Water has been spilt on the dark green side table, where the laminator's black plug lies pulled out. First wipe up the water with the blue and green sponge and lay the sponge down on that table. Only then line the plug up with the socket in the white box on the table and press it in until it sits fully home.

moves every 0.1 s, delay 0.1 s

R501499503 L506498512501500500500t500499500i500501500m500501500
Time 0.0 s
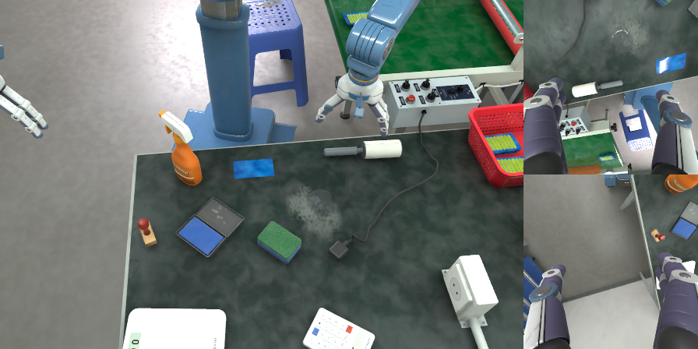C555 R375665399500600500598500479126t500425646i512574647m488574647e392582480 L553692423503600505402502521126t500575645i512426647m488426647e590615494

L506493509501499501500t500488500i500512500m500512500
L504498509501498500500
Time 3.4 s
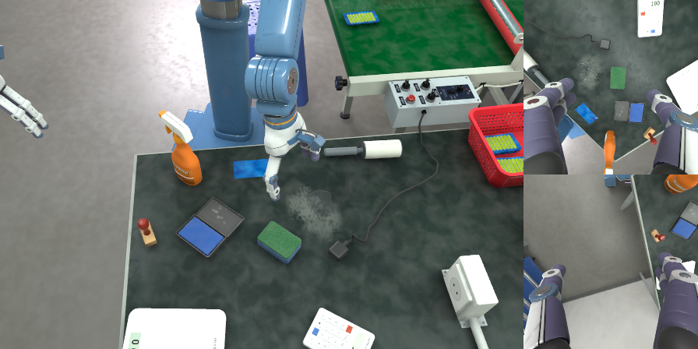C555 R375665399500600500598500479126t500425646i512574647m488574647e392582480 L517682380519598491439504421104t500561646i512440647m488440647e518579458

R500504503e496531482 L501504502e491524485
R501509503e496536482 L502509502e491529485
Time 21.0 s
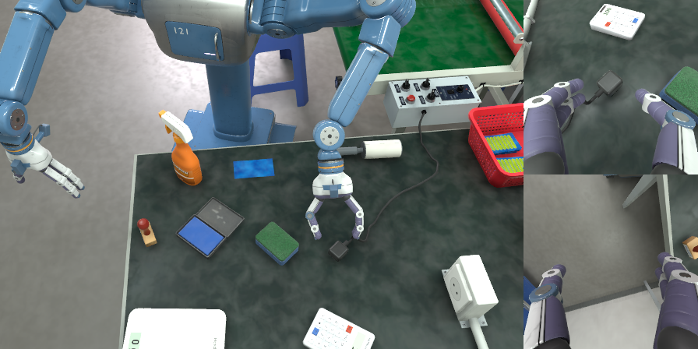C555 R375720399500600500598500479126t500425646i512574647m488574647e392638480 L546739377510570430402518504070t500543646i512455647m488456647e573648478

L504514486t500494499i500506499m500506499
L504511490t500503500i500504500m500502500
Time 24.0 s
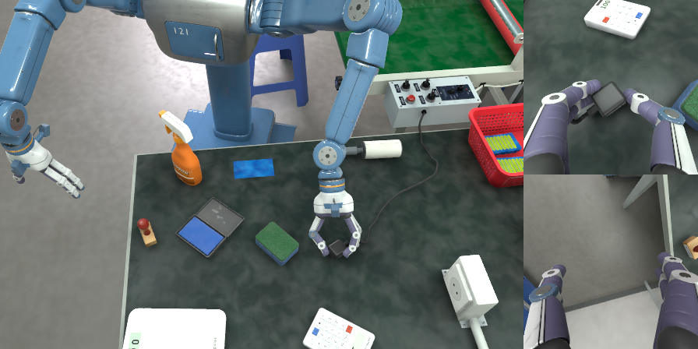C555 R375720399500600500598500479126t500425646i512574647m488574647e392638480 L546746369509571430402517504036t500527644i512478646m488468646e563646467

hold
hold
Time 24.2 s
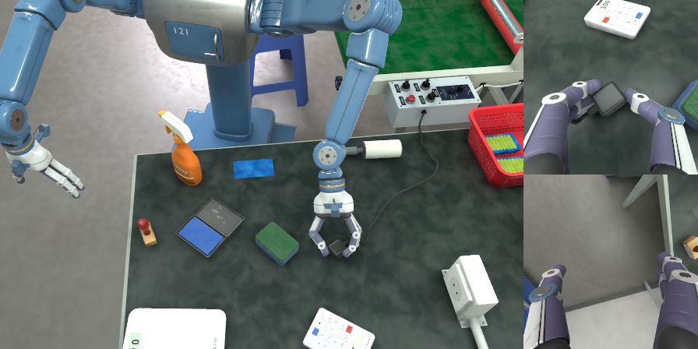C555 R375720399500600500598500479126t500425646i512574647m488574647e392638480 L546746369509571430402517504036t500527644i512478646m488468646e563646467

hold
hold
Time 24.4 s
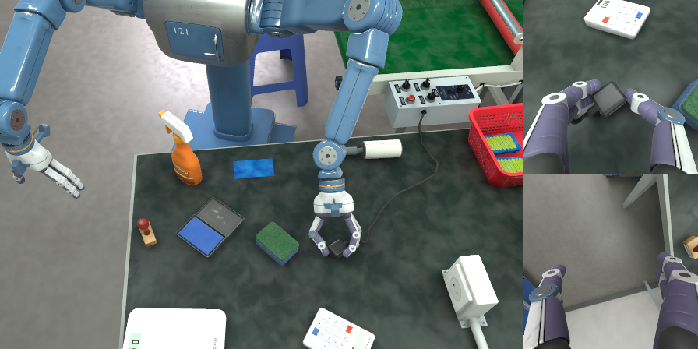C555 R375720399500600500598500479126t500425646i512574647m488574647e392638480 L546746369509571430402517504036t500527644i512478646m488468646e563646467

L503495503
L503492503500500499500
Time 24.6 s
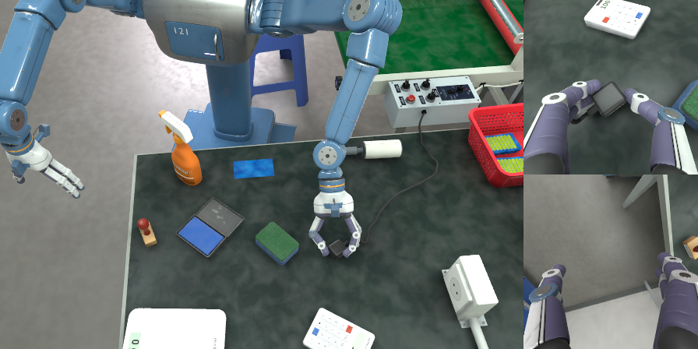C555 R375720399500600500598500479126t500425646i512574647m488574647e392638480 L546746369509571430402517504036t500527644i512478646m488468646e563646467

L505489501501500498500
L508487500502501496500
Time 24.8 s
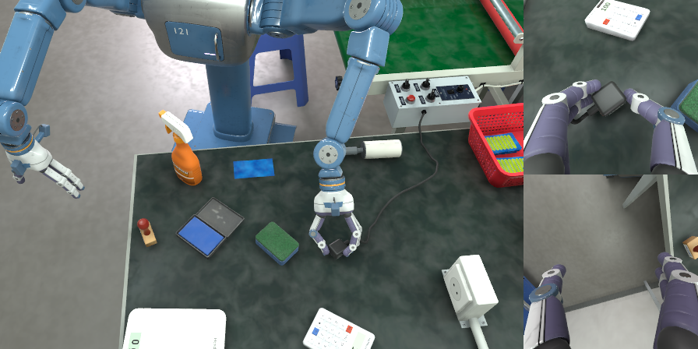C555 R375720399500600500598500479126t500425646i512574647m488574647e392638480 L546745369510571430402517504036t500527644i512478646m488468646e563646468

L511485497503501492500
L514486496504502489500t500480493i500516494m500518496
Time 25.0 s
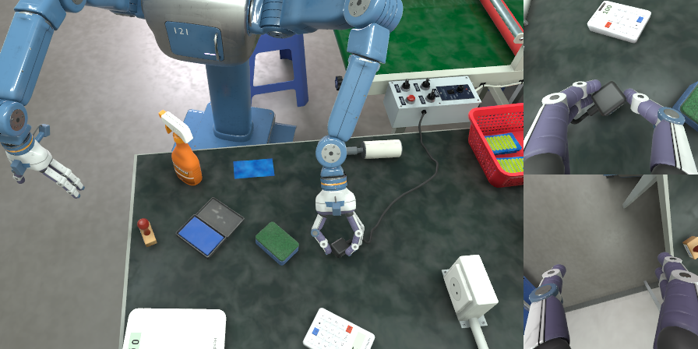C555 R375720399500600500598500479126t500425646i512574647m488574647e392638480 L548742369511572431402521506036t500527644i512478646m488468646e563645469

L518490494506503485500t500478492i500518493m500520495
L520493493507504483500t500475491i500520493m500522495
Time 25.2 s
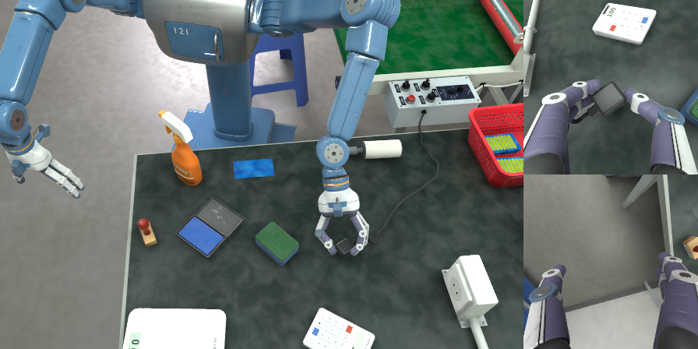C555 R375720399500600500598500479126t500425646i512574647m488574647e392638480 L551740367517573433405529508036t500527644i512479646m488468646e561643468

L520495493507504482500
L521496493507503482500
